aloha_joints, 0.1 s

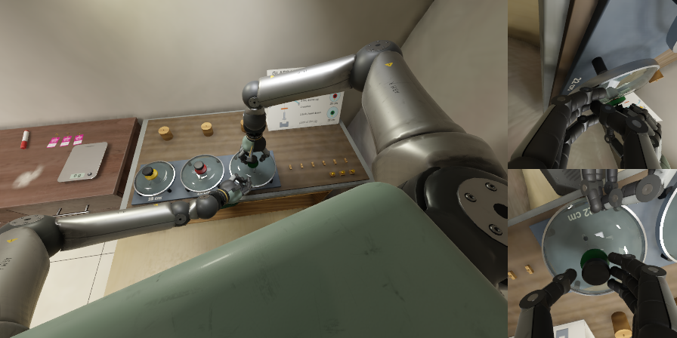R joints 89 37 -110 101 -70 -5 94, 503 -188 119, 2 0 -100, 49 87 1, 50, tips 0 -33 145, 23 32 146, 0 34 146, -23 30 146. L joints 58 28 -114 110 9 -33 -58, 427 -116 78, 41 -71 -58, 89 18 42, 0, tips 0 6 140, 23 10 139, 0 -5 146, -23 7 141. Torso joints 823. Base. Camera 114 -26 736, 47 -20 -86, -38 -92 0
[1.020, 0.494, -1.993, 1.913, 0.158, -0.580, -1.009, 0.00, 0.000, 0.006, 0.140, 0.023, 0.010, 0.139, 0.000, -0.005, 0.146, -0.023, 0.007, 0.141, 1.560, 0.640, -1.916, 1.771, -1.218, -0.091, 1.635, 0.40, 0.000, -0.033, 0.145, 0.023, 0.032, 0.146, 0.000, 0.034, 0.146, -0.023, 0.030, 0.146, 0.823, 0.000, 0.000, 0.000]

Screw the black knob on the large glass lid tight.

[1.020, 0.492, -1.992, 1.903, 0.155, -0.572, -1.005, 0.00, 0.000, 0.004, 0.139, 0.023, 0.003, 0.144, 0.000, 0.001, 0.144, -0.023, 0.003, 0.144, 1.594, 0.624, -1.961, 1.765, -1.191, -0.062, 1.194, 0.38, 0.000, -0.034, 0.145, 0.023, 0.032, 0.146, 0.000, 0.033, 0.146, -0.023, 0.031, 0.146, 0.822, 0.000, 0.000, 0.000]
